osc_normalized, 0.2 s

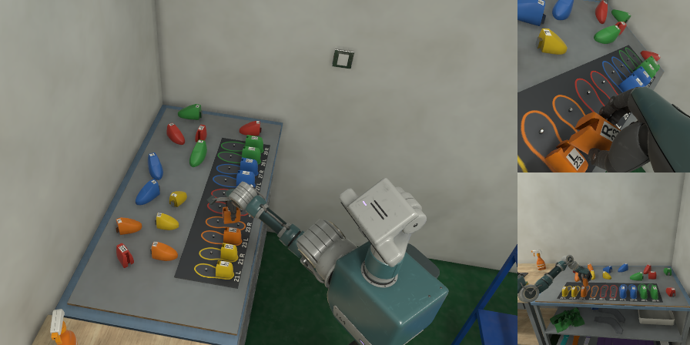R -25 -679 147, 0 0 -100, -42 -91 0, 32, tips 14 22 124, 24 69 126, 6 68 126, -10 43 56, -22 41 51. Base. Camera 699 340 1519, -46 -57 -68, -81 58 7

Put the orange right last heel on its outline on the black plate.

[-0.110, -0.076, -0.017, 0.008, -0.008, -0.220, 0.65, 0.000, 0.000, 0.000, 0.000, 0.000, 0.000, 0.000, 0.000, 0.000, 0.000, 0.000, 0.000, 0.000, 0.000, 0.000, 0.000, 0.000, 0.000]
